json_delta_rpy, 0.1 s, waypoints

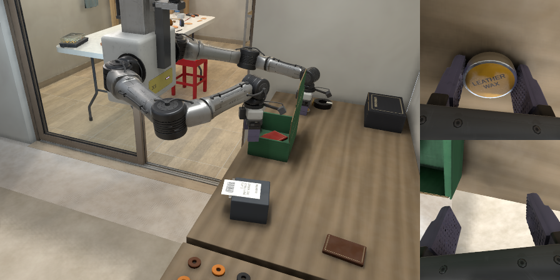R 543 -172 130, 0 0 -100, 42 -91 0, 82. L 664 372 14, -1 1 -100, 1 -100 -1, 57. Base. Camera 814 -1299 739, -31 81 -49, 93 37 3

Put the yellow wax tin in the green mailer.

{"right": {"position": {"x": 1.0, "y": -0.3, "z": 0.0}, "rotation": {"roll": 0.0, "pitch": -0.1, "yaw": -0.5}}, "left": {"position": {"x": -16.8, "y": -39.0, "z": 80.0}, "rotation": {"roll": -0.1, "pitch": -0.2, "yaw": -0.5}, "grip": 0.54}, "base": {"forward": -0.1, "left": 0.3, "turn_left": 0.0}}
